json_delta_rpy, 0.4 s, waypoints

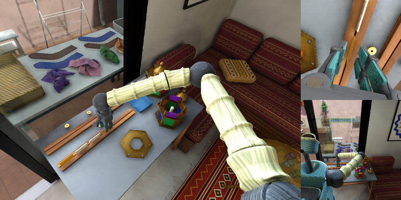R 748 -118 74, -1 -1 -100, 99 14 -1, 29. Base. Camera 278 83 948, 42 -48 -77, -63 -76 13

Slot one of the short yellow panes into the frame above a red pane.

{"arm": {"position": {"x": 0.0, "y": -0.7, "z": -23.6}, "rotation": {"roll": 0.0, "pitch": -0.1, "yaw": 0.0}}}
